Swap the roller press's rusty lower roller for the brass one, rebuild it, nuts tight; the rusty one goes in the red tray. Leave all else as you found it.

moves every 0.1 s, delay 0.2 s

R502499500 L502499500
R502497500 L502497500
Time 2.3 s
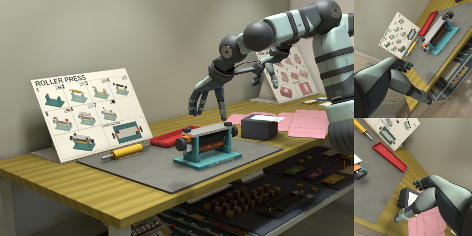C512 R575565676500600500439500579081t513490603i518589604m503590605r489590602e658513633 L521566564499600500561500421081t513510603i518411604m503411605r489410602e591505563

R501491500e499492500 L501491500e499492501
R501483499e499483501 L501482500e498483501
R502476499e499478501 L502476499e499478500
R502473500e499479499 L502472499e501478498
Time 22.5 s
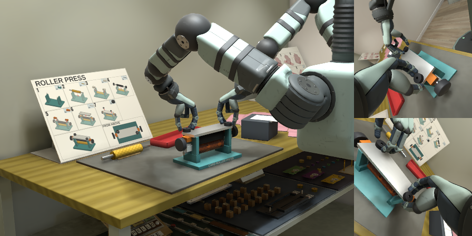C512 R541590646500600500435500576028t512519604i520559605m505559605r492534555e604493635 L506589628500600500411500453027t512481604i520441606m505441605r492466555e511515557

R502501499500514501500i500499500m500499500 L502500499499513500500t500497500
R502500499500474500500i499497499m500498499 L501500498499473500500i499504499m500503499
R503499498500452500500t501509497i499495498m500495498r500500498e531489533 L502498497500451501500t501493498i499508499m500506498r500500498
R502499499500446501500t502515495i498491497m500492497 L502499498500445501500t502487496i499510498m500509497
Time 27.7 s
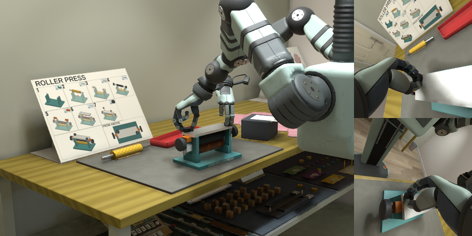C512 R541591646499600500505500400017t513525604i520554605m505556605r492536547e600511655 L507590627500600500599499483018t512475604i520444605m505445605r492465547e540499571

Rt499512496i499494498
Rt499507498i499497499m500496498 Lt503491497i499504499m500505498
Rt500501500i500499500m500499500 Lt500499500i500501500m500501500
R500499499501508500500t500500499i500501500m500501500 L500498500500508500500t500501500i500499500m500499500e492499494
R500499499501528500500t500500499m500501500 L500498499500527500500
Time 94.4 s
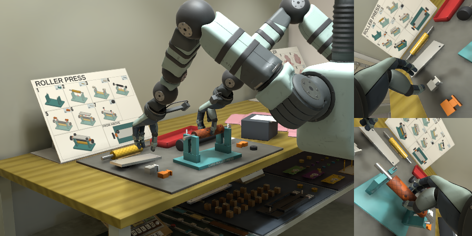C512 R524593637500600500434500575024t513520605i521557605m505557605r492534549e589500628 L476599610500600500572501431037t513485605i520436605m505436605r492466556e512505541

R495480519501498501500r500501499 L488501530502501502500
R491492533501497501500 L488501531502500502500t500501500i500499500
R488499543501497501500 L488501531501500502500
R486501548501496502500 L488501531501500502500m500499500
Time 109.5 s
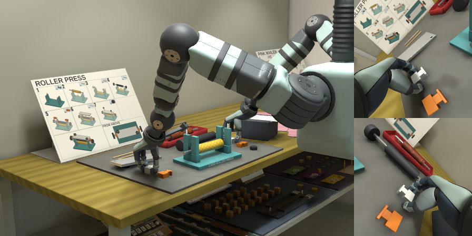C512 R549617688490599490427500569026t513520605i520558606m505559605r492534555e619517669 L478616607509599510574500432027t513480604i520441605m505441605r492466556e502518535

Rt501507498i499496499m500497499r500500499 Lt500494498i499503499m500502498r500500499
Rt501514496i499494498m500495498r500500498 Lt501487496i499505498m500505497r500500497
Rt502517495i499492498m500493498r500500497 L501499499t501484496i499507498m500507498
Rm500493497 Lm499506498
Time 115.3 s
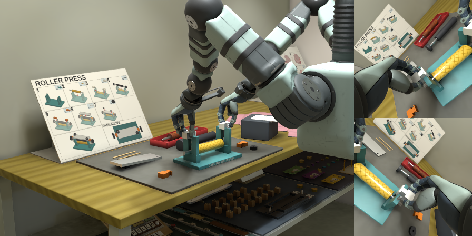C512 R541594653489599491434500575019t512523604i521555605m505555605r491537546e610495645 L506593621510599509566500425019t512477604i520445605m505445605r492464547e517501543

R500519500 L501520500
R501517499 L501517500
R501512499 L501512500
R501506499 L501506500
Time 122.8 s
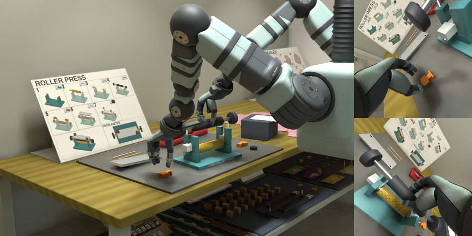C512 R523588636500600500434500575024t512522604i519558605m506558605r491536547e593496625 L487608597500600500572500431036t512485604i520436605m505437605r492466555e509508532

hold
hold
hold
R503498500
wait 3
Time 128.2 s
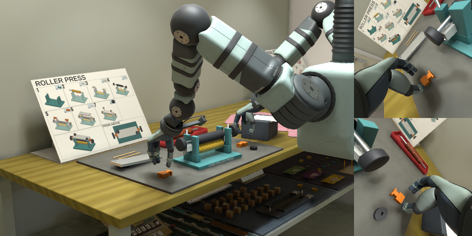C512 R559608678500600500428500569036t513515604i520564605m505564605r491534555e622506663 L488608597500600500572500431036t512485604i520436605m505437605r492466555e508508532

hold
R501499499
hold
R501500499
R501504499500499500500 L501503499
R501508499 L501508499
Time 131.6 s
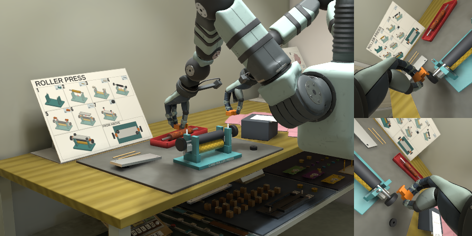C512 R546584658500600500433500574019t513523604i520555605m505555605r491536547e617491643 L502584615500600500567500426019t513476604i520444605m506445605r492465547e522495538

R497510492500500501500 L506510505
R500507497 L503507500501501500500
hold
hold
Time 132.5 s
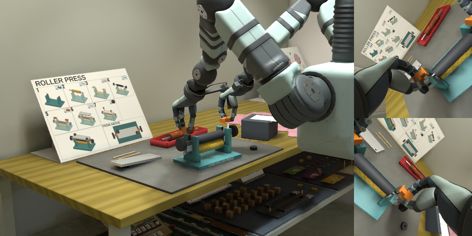C512 R542588652500600500434500575019t513523604i520555605m505555605r491536547e608492638 L506588621500600500566500425019t513476604i520444605m506445605r492464547e524496547

R501507501 L500506499
R501507500 L500507499
R501506499 L501507499
R501505499 L501505499
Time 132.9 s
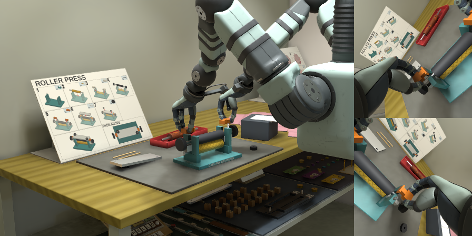C512 R541590653500600500432500573019t513523604i520555605m505555605r491536547e607493639 L506589621500600500565500424019t513476604i520444605m506445605r492464547e523497548

R501503499 L502503499
R500501498 L502501500
R499501497 L503501501
R500502498 L502501501
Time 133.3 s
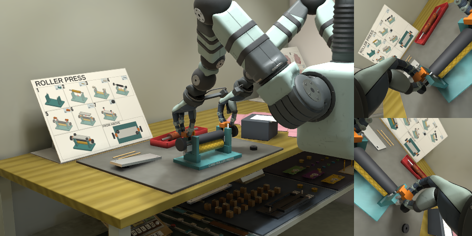C512 R541593653500600500432500573019t513523604i520555605m505555605r491536547e606494640 L506592621500600500565500424019t513476604i520444605m506445605r492464547e522498549

R501502500 L501502500
hold
hold
hold
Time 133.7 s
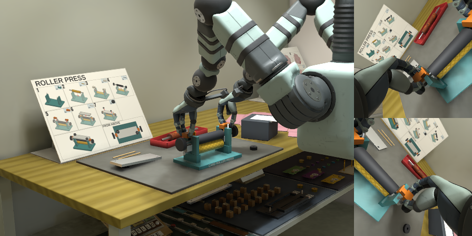C512 R541594653500600500432500573019t513523604i520555605m505555605r491536547e605495640 L506593621500600500565500424019t512477604i520445605m506445605r492464547e522498550

R501502500 L500502499
R501504500 L500504499
R501505500 L500505499
R501504500 L501504500
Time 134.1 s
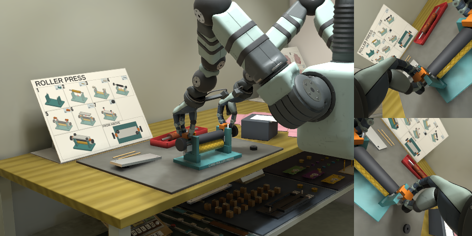C512 R541594653500600500432500573019t513523604i520555605m505555605r491536547e605495640 L506593621500600500565500424019t512477604i520445605m506445605r492464547e522498550

R501503499 L501502500
hold
hold
R501499500
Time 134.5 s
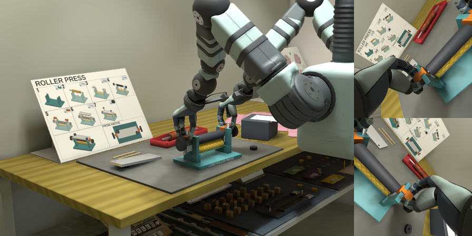C512 R541596653500600500432500573019t513523604i520555605m505555605r491536547e603496640 L506595621500600500565500424019t512477604i520445605m506445605r492464547e522499551

Rt500512497i499494499m500495498 Lt501489497i500505499m499505498
Rt500504499i500498499m500498499 Lt500496499i500502499m500502499
Rt500499500i500500499m500501500 Lt500501500i500499500m500499500
Ri500501500
Rm500501500 Li500499500m500499500
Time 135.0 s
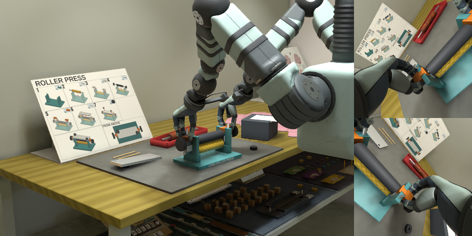C512 R541596653500600500432500573020t512523604i520555606m506555605r491536547e603496640 L506595621500600500565500424020t512477604i520445605m506445605r492464547e522499551

Rt500499500i500501500m500501500 Lt500501500i500499500m500499500
R501498499t500497500i500503500m500503500 Lt500503500i500497500m500497500
R501493499t500493500i500506500m500507500r500499502 L501495499t500507500i500492500m500494500r500501502
R501486500t500494500i500506500r500499504 L501488499t501505500i500493500r500501504
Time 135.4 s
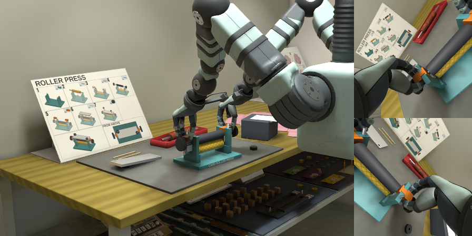C512 R541596653500600500432500573023t512521604i520557605m506557606r491536547e603496640 L506595621500600500565500424023t512479604i520443605m506443605r492464547e522499551

R503476500500498500500t500497500r500498505 L501479500i500496500r500501504
R505470501500495500500r500499505 L500473500500500501500r500501505
R509477503500489500500 L494476501t500503500i500498500m499497500r500501504
R513489505500484500500r500500502e530500521 L489485503499499501500t500502500i500499500m499498500r500501503
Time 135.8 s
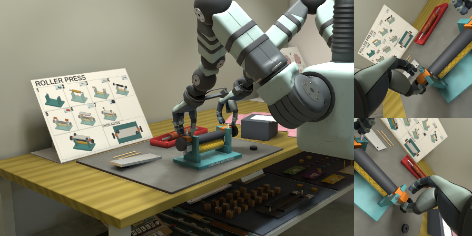C512 R541591653500600500431500573035t512515604i520563605m506563606r491534551e608493639 L506591621501600500565500424035t513484604i520436605m506437605r492465551e523497548

R514496507500482501500 L485494505t500505500i500496500m500495500r500500502
R514500508500481500500r500500501 L485499505499499500500t500502500i500499500m500498500
R514500507501481500500 L485500504500498500500t500504500i500496500m500496500
R514500505501482500500 L485499503500498501500t500501500i500499500m500499500
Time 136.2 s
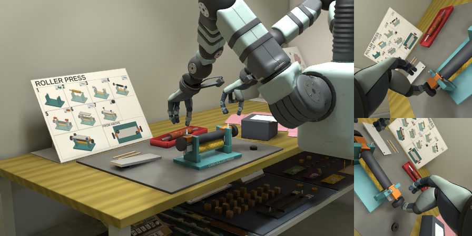C512 R546584655499600500418500557036t512515604i520563605m506564606r491534555e621492646 L502584622499600499566500424040t513487604i520434605m505434605r492466555e524495546

R514501505500482500500 L485499503t500504500i500496500m500496500
R514503506500481500500 L485500503499499501500t500501500i500499500m500499500
R513505506500481500500 L485500504t500504500i500496500m500496500
R512507505500482500500 L484500504500499501500t500501500i500499500m500499500
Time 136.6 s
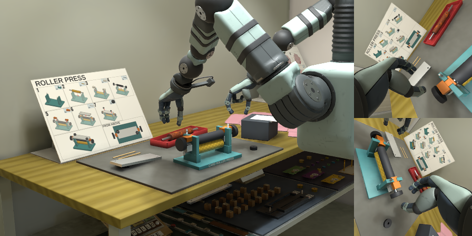C512 R552585658500600500405500532036t512515604i520563605m506564606r491534555e633496655 L495584624499600499567500426046t512490604i520431605m505431605r492466555e523497548

R512509505500482500500 L482502504500498501500t500504500i500496500m500496500
R512511505501482500500 L480505504499498501500t500501500i500499500m500499500
R511513505501481500500 L476510506499498501500t500504500i500496500m500496500
R510514504500481500500 L473516507499497502500t500507500i500494500m500494500
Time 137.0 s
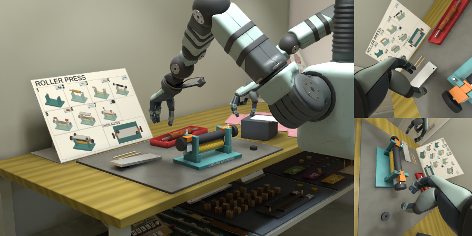C512 R557588661499600499400499505036t512515604i520563605m506564606r491534555e642502661 L487584626498600498569500427052t512493604i520428605m505428605r492466555e521499551

R510516504500482500500 L471524507499496502500i500494500m500494500
R511517504500482500500 L471529507499496502500
R510517504500482500500 L475528505499497502500
R509518504501482500500 L482522503499498502500
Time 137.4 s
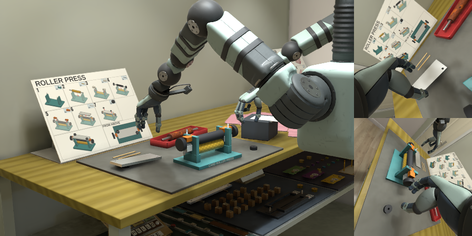C512 R562595663499600500403499477036t512515604i520563605m506564606r491534555e645508666 L476591630496600495572500430064t512499604i520422605m505422605r492466555e518507557

R509520502501485500500 L489519502
R507520501500490500500 L495518501
R503517501500494500500 L498515499
R501514499e493511506 L499511499500499500500
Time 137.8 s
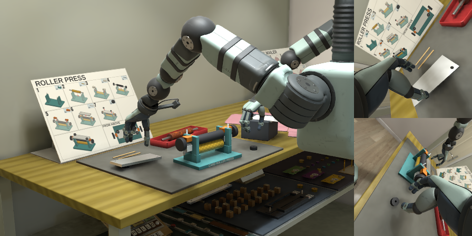C512 R566603665499600500412499453036t512515604i520563605m506564606r491534555e643512669 L467602632494600493574500433067t512500604i520421605m505421605r492466555e515516564

R500508499 L500506499
hold
L501499498
hold
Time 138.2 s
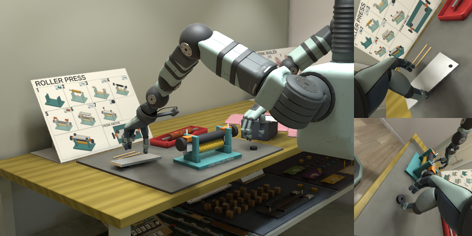C512 R566609666499600500414499448036t512515604i520563605m506564606r491534555e641516672 L466607632494600493575500433067t512500604i520421605m505421605r492466555e514520566

hold
hold
hold
hold
L500499498
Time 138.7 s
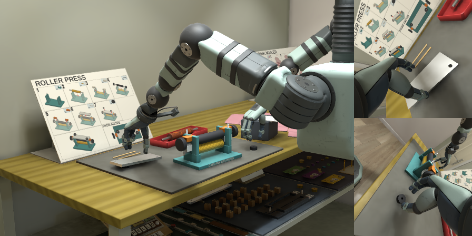C512 R566609666499600500414499448036t512515604i520563605m506564606r491534555e641516672 L466607632494600493575500433067t512500604i520421605m505421605r492466555e514519565

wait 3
L500504498501501500500
L501508497
L501514496
L501517497501501500500e493513501
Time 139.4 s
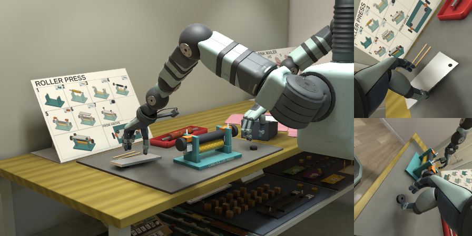C512 R566609666499600500414499448036t512515604i520563605m506564606r491534555e641516672 L466609632494600494574500433067t512500604i520421605m505421605r492466555e513520565

L500515498e493513501
L500510499t500498500i500503500m500502500
Lt500494500i500507500m500506500
Lt500491500m500509500
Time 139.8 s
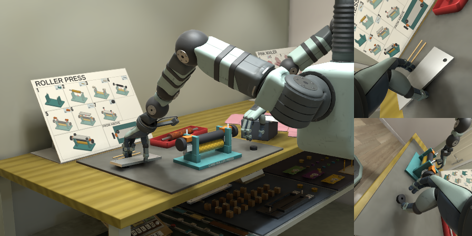C512 R566609666499600500414499448036t512515604i520563605m506564606r491534555e641516672 L466615631494600495574501432067t512500604i520421605m505421605r492466555e511523565

L501499499t500494500i500506500m500505500
Lt500495500i500501500m500505500
Li500503500m500502500
Lt501488499i499506500m500505499r500500498
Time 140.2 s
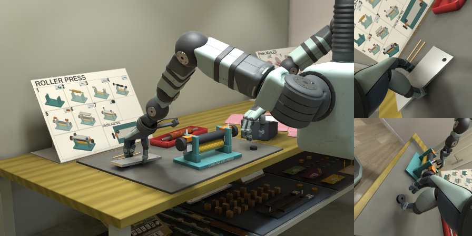C512 R566609666499600500414499448036t512515604i520563605m506564606r491534555e641516672 L466616631494600495573501432053t512493604i520428605m505428605r492466555e511524565

Lt501481498i499510500m500509499
Lt501479498i499511500m500510499r500500497
Lt501479497i499512499m500512498
Li499512499r500500498
Lr500500498
Lr500500498
hold
L500494498m499511498r500500498
L501487499
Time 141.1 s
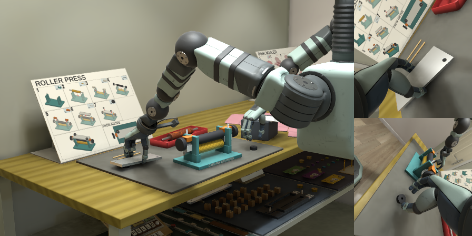C512 R566609666499600500414499448036t512515604i520563605m506564606r491534555e641516672 L466616631494600495573501432051t512492604i520429605m506429605r492466550e511524565

L506475500
L513465500500501499500t502478497r500499498
L523461501501502499500
L531461501501502499500
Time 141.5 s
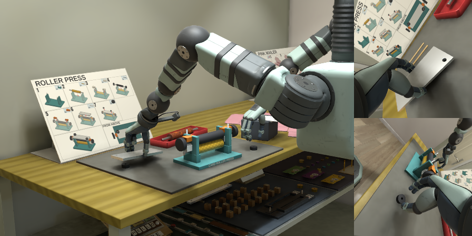C512 R566609666500600500414500448036t512515604i520563605m506564606r491534555e641516672 L468609631494600495573501432051t512492604i520429605m505429605r492466549e512521564

L534462502501502499500
L535463502501502498500t501478497r500499499
L539469503501502498500
L542475503501502499500
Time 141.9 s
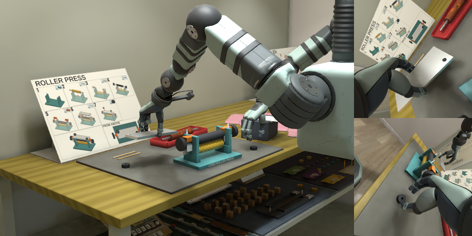C512 R566609666499600500414499448036t512515604i520563605m506564606r491534555e641516672 L481593633496600497571501430051t513492604i520429605m505429605r492465547e518508560

L545484503501502499500
L548492503501502498500e513491502
L550497503501502498500
L548499503501502499500
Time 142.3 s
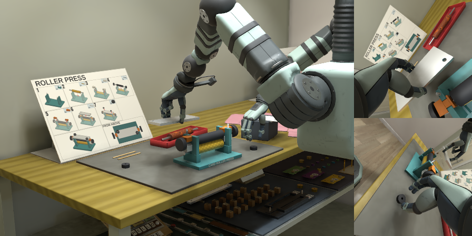C512 R566609666499600500414499448036t512515604i520563605m506564606r491534555e641516672 L500584634498600498569500428051t513492604i520429605m505429605r492464546e526499558

L542499503501502499500
L535501502
L523505500
L511507499
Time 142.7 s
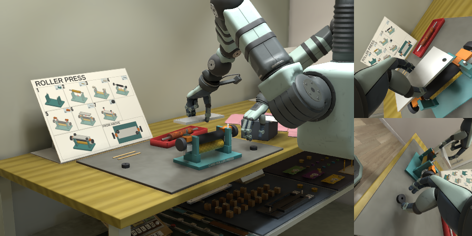C512 R566609666499600500414499448036t512515604i520563605m506564606r491534555e641516672 L519584636500600499567500426051t513492604i520429605m505429605r492464546e533496560

L503505499
hold
L500499498
hold
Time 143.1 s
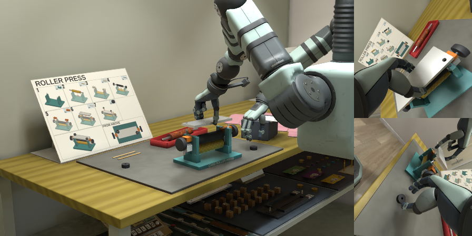C512 R566609666499600500414499448036t512515604i520563605m506564606r491534555e641516672 L524587637500600499567500426051t513492604i520429605m505429605r492464546e535496563

hold
hold
L500499499501501500500
L500501499
L501503498502501499500
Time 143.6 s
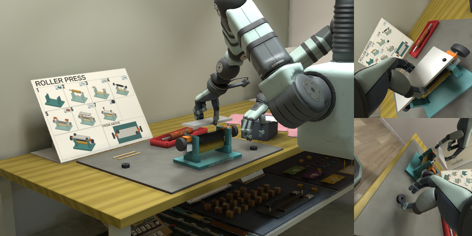C512 R566609666499600500414499448036t512515604i520563605m506564606r491534555e641516672 L524587636500600499567500426051t513492604i520429605m505429605r492464546e535496563

L501504498502501499500t500478497
L500505498
L500505499
L500505499
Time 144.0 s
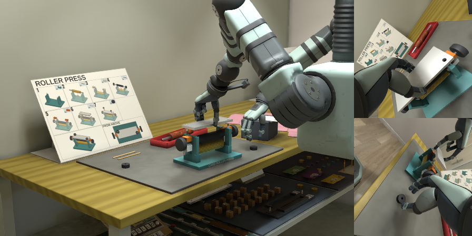C512 R566609666499600500414499448036t512515604i520563605m506564606r491534555e641516672 L524588637501600502566501424051t512492604i520429605m505429605r492464546e534497563

L500504498
L501504498
L501505498
L500505499
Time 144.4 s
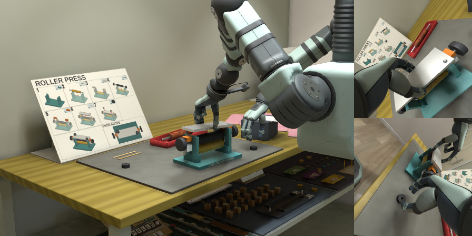C512 R566609666499600500414499448036t512515604i520563605m506564606r491534555e641516672 L524591637501600502566501424051t512492604i520429605m505429605r492464546e533498564

L500503499
hold
hold
hold
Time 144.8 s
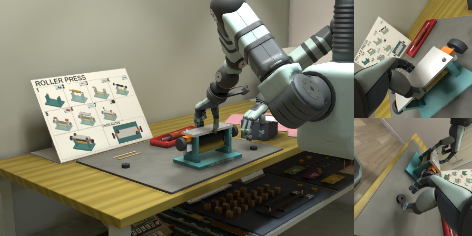C512 R566609666499600500414499448036t512515604i520563605m506564606r491534555e641516672 L524593637501600502566501424051t512492604i520429605m505429605r492464546e533499565

L500500498t501489499i500506500m500505499
Lt501500500i500501500m500501500
Lt500501500i500499500m500499500
hold
Lt499500500i500499500m500499500
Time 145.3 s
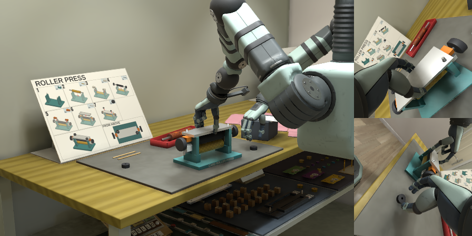C512 R566609666499600500414499448036t512515604i520563605m506564606r491534555e641516672 L524593637501600502566501424053t512494604i520428605m505428605r492464546e533499565

Li500499500m500499500
L500494499t500505500i500495500m500495500
L500488499t501508500i500492500m500492500r500501504
L501483499t501506500i500494500m500494500r500503505
L500480498t501501500i500499500m500499500r500502506
L498482498t501500500i500501500m500501500r500501505
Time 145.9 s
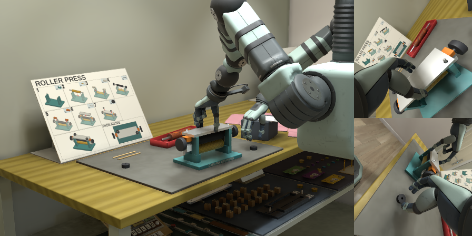C512 R566609666499600500414499448036t512515604i520563605m506564606r491534555e641516672 L524591637501600502566501424064t512499604i520422605m505423605r492464547e533498564

L495486497t500498500r500500504
L486491496500499500500t500497500i500501500m500501500
L477495494500497500500t500491501i500504501m500504500r500499500
L471498493500497500500t500498500i500503500m500503500r500500501
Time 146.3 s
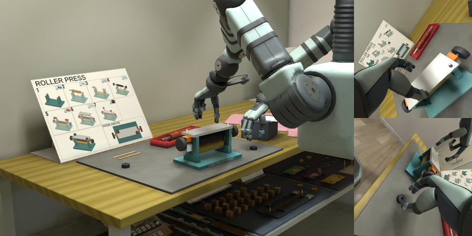C512 R566609666499600500414499448036t512515604i520563605m506564606r491534555e641516672 L523584636501600502565501424067t513500604i520421605m505421605r492467554e534495560

L471500492500497500500t500497500i500504500m500505500
L471500492500497500500t500498500m500504500
L471500492500497500500t500497500i500504500m500505500
L472501492500497500500t500497500i500504500m500504500
